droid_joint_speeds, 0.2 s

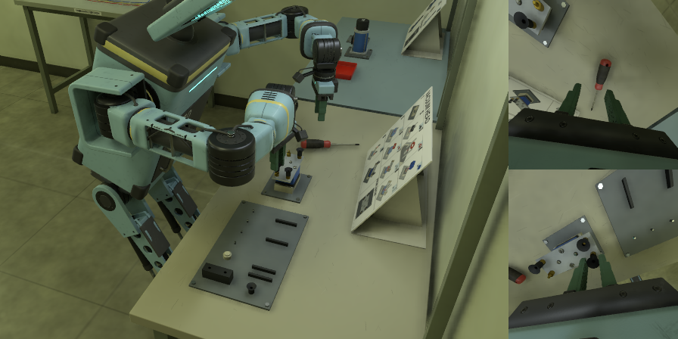R joints 114 19 -92 114 90 -86 110, 380 -17 115, 0 4 -100, -26 -97 -4, 21. L joints 118 57 -91 118 95 -92 -93, 431 257 148, -1 0 -100, -42 91 0, 44. Torso joints 440. Base. Camera 694 -1068 856, -28 77 -57, 94 35 1

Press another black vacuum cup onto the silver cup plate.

[0.00, -0.01, 0.00, 0.01, 0.00, 0.00, -0.08, 1.00, 0.00, 0.00, 0.00, 0.00, 0.00, 0.00, 0.00, 0.60, 0.001, 0.000, 0.000, 0.00]
